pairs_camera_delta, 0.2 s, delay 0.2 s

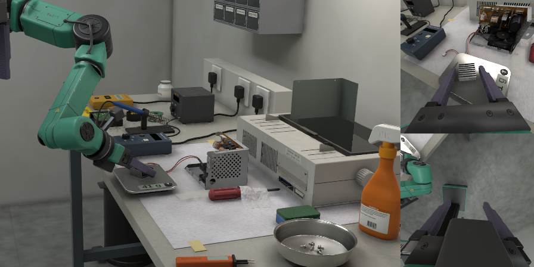R -377 -100 1082, -3 96 29, -41 25 -88, 80. L -140 84 1440, 51 37 78, 77 21 -60, 56. Camera 1327, 3 -96 -28

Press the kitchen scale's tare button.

R: position x=+0 y=+0 z=+0 rotation rx=-0.1 ry=+0.0 rz=+0.0 | L: position x=+2 y=-15 z=-5 rotation rx=-4.8 ry=+0.1 rz=+5.1
